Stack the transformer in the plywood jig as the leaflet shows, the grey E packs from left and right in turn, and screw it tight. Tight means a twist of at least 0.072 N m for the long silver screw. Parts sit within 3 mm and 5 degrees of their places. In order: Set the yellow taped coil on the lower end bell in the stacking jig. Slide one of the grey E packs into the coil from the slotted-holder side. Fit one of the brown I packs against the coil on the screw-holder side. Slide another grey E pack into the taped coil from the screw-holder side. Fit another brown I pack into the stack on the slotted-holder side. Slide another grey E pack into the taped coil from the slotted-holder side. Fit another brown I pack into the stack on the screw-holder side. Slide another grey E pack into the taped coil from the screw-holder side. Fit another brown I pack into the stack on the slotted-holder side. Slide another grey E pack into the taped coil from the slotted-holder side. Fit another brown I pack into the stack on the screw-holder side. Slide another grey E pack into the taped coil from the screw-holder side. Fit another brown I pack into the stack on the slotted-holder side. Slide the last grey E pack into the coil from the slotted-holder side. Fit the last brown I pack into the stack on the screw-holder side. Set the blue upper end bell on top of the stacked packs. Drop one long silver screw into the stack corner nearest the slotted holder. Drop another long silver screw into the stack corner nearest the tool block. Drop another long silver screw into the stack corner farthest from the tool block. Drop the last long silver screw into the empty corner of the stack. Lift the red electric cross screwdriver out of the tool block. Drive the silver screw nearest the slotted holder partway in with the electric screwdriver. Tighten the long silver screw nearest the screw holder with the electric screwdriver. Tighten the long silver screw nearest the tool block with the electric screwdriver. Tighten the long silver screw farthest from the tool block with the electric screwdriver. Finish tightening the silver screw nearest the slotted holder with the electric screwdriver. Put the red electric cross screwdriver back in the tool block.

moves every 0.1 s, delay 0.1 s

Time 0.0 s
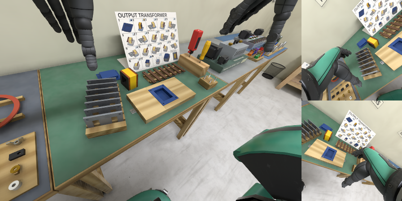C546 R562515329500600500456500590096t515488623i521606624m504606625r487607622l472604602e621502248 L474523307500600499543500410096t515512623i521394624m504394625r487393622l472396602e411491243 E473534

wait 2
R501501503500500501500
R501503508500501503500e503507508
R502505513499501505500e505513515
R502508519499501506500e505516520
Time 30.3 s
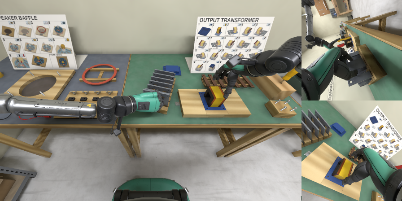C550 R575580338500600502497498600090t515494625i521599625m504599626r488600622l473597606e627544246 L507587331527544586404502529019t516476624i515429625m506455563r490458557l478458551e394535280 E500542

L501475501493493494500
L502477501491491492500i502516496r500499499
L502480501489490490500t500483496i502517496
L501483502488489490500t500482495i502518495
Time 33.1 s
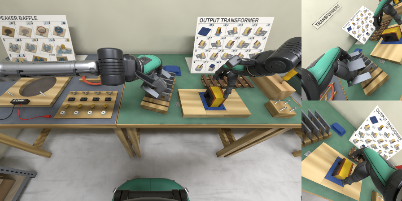C550 R575581339500600502497498600090t515494625i521599625m504599626r488600622l473597606e627544246 L506569335516594531448535422020t515477625i515430625m506455563r490457556l478458551e401529286 E500542

Li501512497
Lt501486497i501511497
B500494500
Lt501487497 B500484500
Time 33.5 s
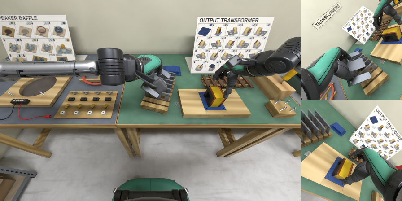C550 R575580339501600502497498600090t515494625i521599625m504599626r488600622l473597606e627544246 L507569335516594532448535422020t515477625i515429625m506455563r490457556l478458551e401529286 E500542

Lt501485496i502513497 B500472500
Lt501483496i502514497 B501462500
Lt501482496i502515497 B501453500
Lt501481495i502517496 B501449501
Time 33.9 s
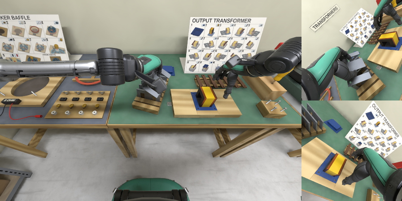C550 R575580339501600502497498600090t515494625i521599625m504599626r488600622l473597606e627544246 L506569335516593532448535422020t515477624i515429625m506455563r490457556l478458551e401529286 E500542

B501447501
Lt502483496i502516496 B501448500
Lt502484496i502515496 B500451500
Lt502485497i502514497 B500457500
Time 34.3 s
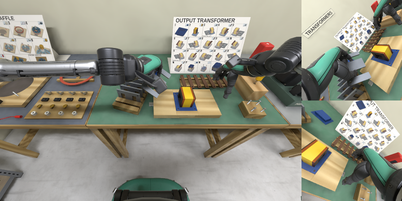C550 R574581338500600502497498600090t515494625i521599625m504599626r488600622l473597606e626544246 L506569335516594531448535422019t515477624i515429625m506455563r490457556l478458551e400529286 E500542

Lt501485497 B501465500
B501475500
Li501513497 B500486500
L496499500t501486497
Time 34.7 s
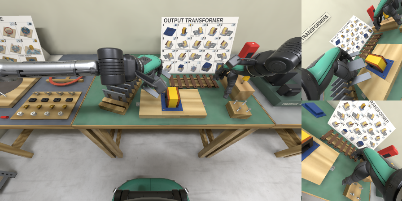C550 R574581338500600502497498600090t515494625i521599625m504599626r488600622l473597606e626544245 L506569335516594531448535422020t515477625i516429625m506455563r490457556l478458551e400529286 E500542

Li501512497
Lt501487497
Li502511497
hold
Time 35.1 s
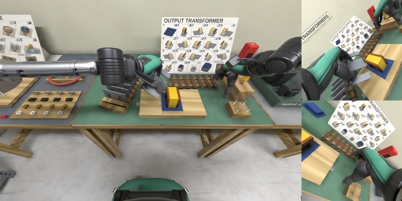C550 R575580339500600502497498600090t515494625i521599625m504599626r488600622l473597606e627544246 L506569335516594532448535422020t515477625i515430625m506455563r490457556l478458551e401529286 E500542

Lt500486497
Lt501482496i501515497
Lt501480495i501517496
Lt502480495
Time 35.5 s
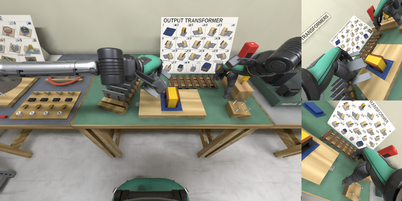C550 R575580339500600502497498600090t515494625i521599625m504599626r488600622l473597606e627544246 L506569335516594532448535422019t515477625i515429625m506455563r490457556l478458551e401529286 E500542

Lt502482495
L499497500499499500500t502483496i503515496
L496493501498498500500t501485497i502514497
L490493502496496498500i502513497
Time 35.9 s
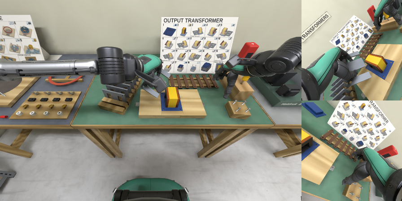C550 R575581339500600502497498600090t515494625i521599625m504599626r488600622l473597606e627544246 L506568336516594530449534421020t515477625i515429625m506455563r490457556l478458551e400528286 E500542

L485496502494492497500t501486497
L483507500492489495500
L484520499491487492500i502512497
L489532499491486490500t501486497i501512497
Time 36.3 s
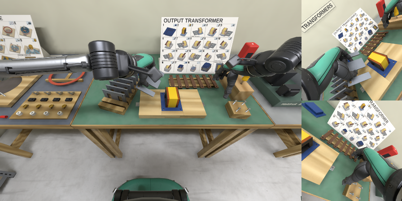C550 R575581339500600502497498600090t515494625i521599625m504599626r488600622l473597606e627544246 L499571336519596522464528411020t515477625i515429625m506455563r490457556l478458551e397531283 E500542

L496537499491486490500e500519499
L502536500490487490500e505518503
L508532501488488489500e508518505
L511528503487489490500e511517507
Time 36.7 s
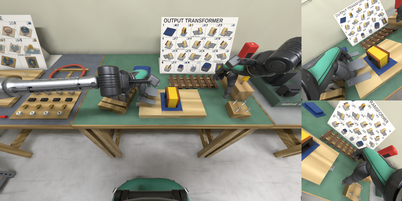C550 R575581338500600502497498600090t515494625i521599625m504599626r488600622l473597606e627544246 L500587336531594512487517402020t515477625i515429625m506455563r490457556l478458551e398539284 E500542

L513522505488491491500e512513507
L512519505490493492500e511511506
L509516504492495494500
L505513502495497497500
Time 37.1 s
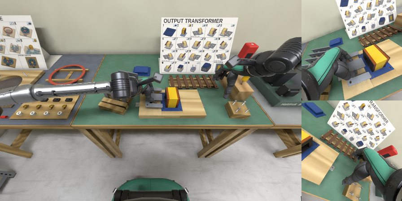C550 R575581339500600502497498600090t515494625i521599625m504599626r488600622l473597606e627544246 L505596337541591501499502400020t515477625i515429625m506455563r490457556l478458551e403545286 E500542

L502507500
L500503499
hold
hold
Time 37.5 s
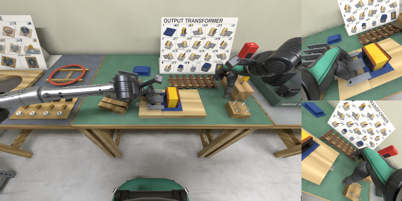C550 R575581339500600502497498600090t515494625i521599625m504599626r488600622l473597606e627544246 L506599337541591500500500400020t514477625i515429625m506455563r490457556l478458551e404546287 E500542

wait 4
L500499500500500499500
hold
hold
hold
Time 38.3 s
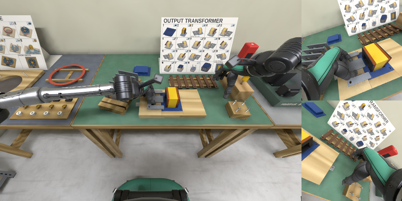C550 R575581339500600502497498600090t515494625i521599625m504599626r488600622l473597606e627544246 L506599337542591500500500400020t514477625i515429625m506455563r490457556l478458551e404546286 E500542

hold
hold
L501500499
L503501499499500500500
L504502499
